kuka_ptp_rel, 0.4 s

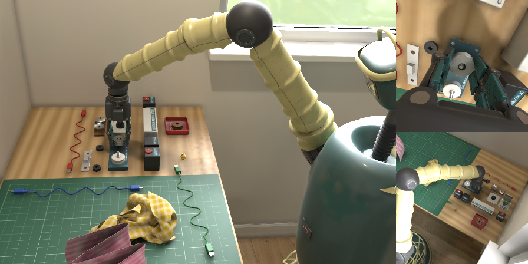R joints 146 -5 -31 101 26 -54 53, 708 -450 58, 1 0 -100, -100 7 -1, 40. Torso joints 403. Base. Camera 728 769 877, -20 -82 -54, -98 19 7

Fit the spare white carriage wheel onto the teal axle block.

PTP_REL {A1 0.07, A2 -0.14, A3 0.08, A4 0.04, A5 0.04, A6 -0.02, A7 0.11}
GRIP(30.3)
